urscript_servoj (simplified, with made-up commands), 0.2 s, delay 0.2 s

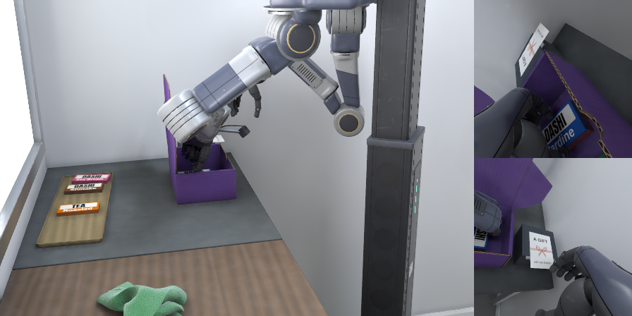R joints 70 5 -84 133 -1 -97 8, 377 -148 165, 0 -1 -100, 100 10 0, 60, tips 15 9 125, 21 84 126, 4 85 125, -12 85 122, -27 87 109. L joints 42 57 -115 100 17 -48 29, 448 53 29, 25 19 -95, -60 80 0, 31, tips 15 -15 124, 14 -76 125, 6 -45 63, -10 -43 56, -22 -42 51. Torso joints 681. Base. Camera -400 1463 610, 43 -85 -31, -90 -44 -3
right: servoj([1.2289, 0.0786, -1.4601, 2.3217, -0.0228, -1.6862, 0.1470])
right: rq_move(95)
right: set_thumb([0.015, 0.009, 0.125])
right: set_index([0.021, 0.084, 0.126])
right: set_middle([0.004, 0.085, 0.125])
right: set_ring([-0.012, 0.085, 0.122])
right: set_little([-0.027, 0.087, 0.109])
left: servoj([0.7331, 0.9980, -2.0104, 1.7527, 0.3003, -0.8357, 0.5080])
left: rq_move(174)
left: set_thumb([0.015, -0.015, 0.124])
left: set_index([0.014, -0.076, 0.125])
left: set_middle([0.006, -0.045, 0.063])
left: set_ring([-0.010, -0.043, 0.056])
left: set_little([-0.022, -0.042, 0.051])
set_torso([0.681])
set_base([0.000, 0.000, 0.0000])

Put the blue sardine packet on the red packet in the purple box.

right: rq_move(94)
right: set_thumb([0.015, 0.009, 0.124])
right: set_middle([0.004, 0.084, 0.125])
right: set_little([-0.028, 0.087, 0.109])
left: servoj([0.7304, 1.0062, -2.0029, 1.7622, 0.3119, -0.8468, 0.5049])
left: rq_move(167)
left: set_thumb([0.015, -0.013, 0.124])
left: set_index([0.014, -0.079, 0.125])
left: set_little([-0.021, -0.042, 0.051])
set_base([0.000, 0.000, 0.0001])
